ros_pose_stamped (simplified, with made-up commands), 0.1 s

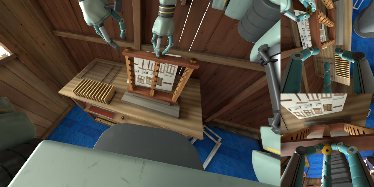R 566 -9 414, -1 0 -100, -70 -72 0, 24, tips 0 -20 146, 17 10 145, -16 11 146. L 487 180 494, 31 -27 -91, -93 -28 -24, 48, tips 0 32 147, 28 -16 147, -28 -16 147. Base. Camera 100 14 669, 60 10 -80, 16 -99 0
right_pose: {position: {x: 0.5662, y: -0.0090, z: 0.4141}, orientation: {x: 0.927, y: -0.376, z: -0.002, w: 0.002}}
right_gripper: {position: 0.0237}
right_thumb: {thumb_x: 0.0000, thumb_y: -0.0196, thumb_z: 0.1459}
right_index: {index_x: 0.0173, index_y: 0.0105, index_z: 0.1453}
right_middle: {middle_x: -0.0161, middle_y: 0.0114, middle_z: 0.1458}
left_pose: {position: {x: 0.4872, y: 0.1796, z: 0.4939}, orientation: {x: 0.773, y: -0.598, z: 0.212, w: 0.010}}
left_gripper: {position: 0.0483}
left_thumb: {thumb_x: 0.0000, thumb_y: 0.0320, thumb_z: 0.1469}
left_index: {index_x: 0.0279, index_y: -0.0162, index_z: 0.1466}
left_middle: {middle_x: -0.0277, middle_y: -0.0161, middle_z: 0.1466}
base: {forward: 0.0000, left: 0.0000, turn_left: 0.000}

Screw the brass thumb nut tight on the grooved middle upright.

right_pose: {position: {x: 0.5663, y: -0.0094, z: 0.4150}, orientation: {x: 0.787, y: -0.616, z: 0.000, w: 0.006}}
right_gripper: {position: 0.0091}
right_thumb: {thumb_x: 0.0000, thumb_y: 0.0021, thumb_z: 0.1341}
right_index: {index_x: -0.0088, index_y: -0.0048, index_z: 0.1284}
right_middle: {middle_x: 0.0098, middle_y: -0.0076, middle_z: 0.1269}
left_gripper: {position: 0.0484}
left_index: {index_x: 0.0279, index_y: -0.0165, index_z: 0.1465}
left_middle: {middle_x: -0.0278, middle_y: -0.0158, middle_z: 0.1466}
base: {forward: 0.0000, left: 0.0001, turn_left: 0.000}
